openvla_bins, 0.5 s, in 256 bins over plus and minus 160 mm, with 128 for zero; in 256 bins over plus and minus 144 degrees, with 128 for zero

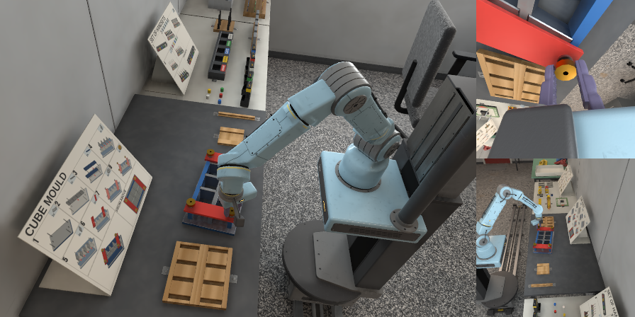R -29 160 1008, -10 69 71, 88 -28 39, 25. Base. Camera 928, 10 -69 -71

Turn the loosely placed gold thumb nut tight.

129 120 136 123 165 166 0 128 128 128
